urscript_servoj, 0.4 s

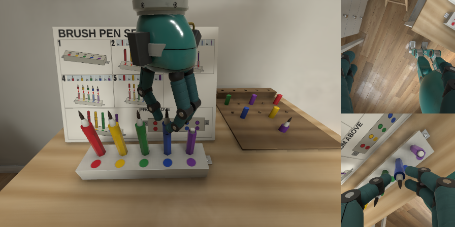R joints 80 50 -71 120 84 -89 -122, 354 -100 136, -1 -1 -100, -88 -47 1, 20, tips 0 -19 146, 12 19 147, -12 18 146. L joints 6 129 23 108 -47 94 -60, 313 358 418, 0 -1 -100, 1 -100 1, 126, tips 0 75 145, 12 -74 147, -12 -74 147. Torso joints 486. Base. Head -24 37. Camera 188 -35 277, 73 -33 -60, -41 -91 0
servoj([1.3984, 0.8669, -1.2466, 2.0944, 1.4598, -1.5458, -2.1259]) # right
rq_move(214) # right
set_thumb([0.000, -0.019, 0.146]) # right
set_index([0.012, 0.019, 0.147]) # right
set_middle([-0.012, 0.018, 0.146]) # right
servoj([0.1047, 2.2520, 0.3931, 1.8766, -0.8147, 1.6395, -1.0509]) # left
rq_move(0) # left
set_thumb([0.000, 0.075, 0.145]) # left
set_index([0.012, -0.074, 0.147]) # left
set_middle([-0.012, -0.074, 0.147]) # left
set_torso([0.486])
set_base([0.000, 0.000, 0.0000])
set_head([-0.4195, 0.6396])

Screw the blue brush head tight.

servoj([1.3956, 0.8657, -1.2692, 2.0935, 1.4442, -1.5208, -2.6084]) # right
rq_move(213) # right
set_index([0.012, 0.019, 0.146]) # right
set_base([0.000, 0.000, -0.0001])
